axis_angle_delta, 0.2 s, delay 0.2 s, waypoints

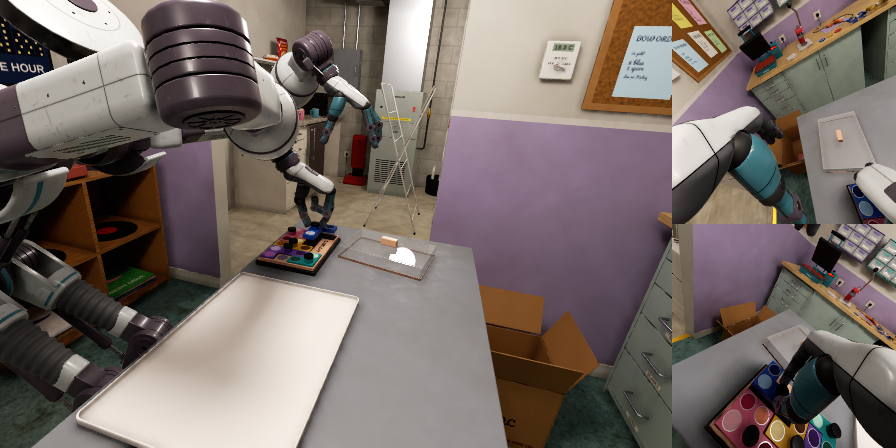R 643 139 75, 1 3 -100, 100 1 1, 9, tips 21 36 153, 24 75 155, 9 56 79. L 719 254 283, 0 0 -100, -100 0 0, 119, tips 22 14 152, 30 -130 154, 6 -130 154. Camera 718 -738 412, -2 93 -36, 100 5 6

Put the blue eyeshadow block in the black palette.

right position: 0.1 0.0 -2.3; rotation: 0.73 -0.67 -0.16 0.2; gripper: 0.0; thumb: 0.0 0.8 -0.2; index: 0.1 -0.8 -0.2; middle: 0.0 0.0 0.0
left position: 0.0 0.0 0.0
